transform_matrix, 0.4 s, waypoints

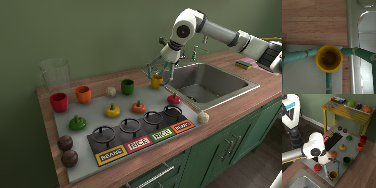R 665 -154 67, 40 2 -91, -40 -90 -20, 60, tips 0 -36 199, 32 18 200, -31 18 200. Camera 54 297 444, 73 -43 -53, -48 -88 6
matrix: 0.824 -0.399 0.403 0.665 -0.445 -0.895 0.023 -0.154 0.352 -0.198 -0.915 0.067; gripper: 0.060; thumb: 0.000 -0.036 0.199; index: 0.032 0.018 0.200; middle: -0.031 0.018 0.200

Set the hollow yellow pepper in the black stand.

matrix: 0.824 -0.398 0.403 0.664 -0.445 -0.895 0.023 -0.153 0.352 -0.198 -0.915 0.079; gripper: 0.044; thumb: 0.000 -0.029 0.198; index: 0.022 0.012 0.197; middle: -0.022 0.013 0.197
